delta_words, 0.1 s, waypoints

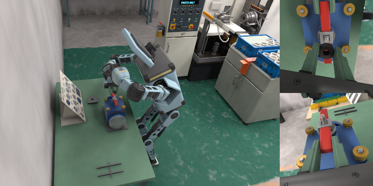R -134 1141 1383, 29 26 -92, -95 0 -30, 21. L -113 1065 1316, -1 100 1, 100 1 1, 26. Base. Camera 1357, 5 63 78, 100 -8 0

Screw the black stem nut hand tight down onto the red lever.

R right 0 tipaway 0 close 21 L down 8 cw 1 close 26 B500500500
